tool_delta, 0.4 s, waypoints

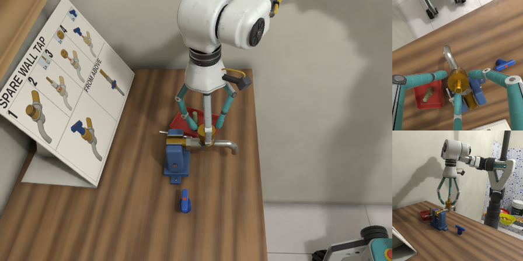R -1 651 588, 0 100 0, -84 0 -54, 47, tips 0 -30 199, 26 15 199, -26 15 199. Base. Camera 777, -3 74 67, 100 4 0

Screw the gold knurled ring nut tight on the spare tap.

R500500500500500390499t500500500i500500500m501500500 B499500500
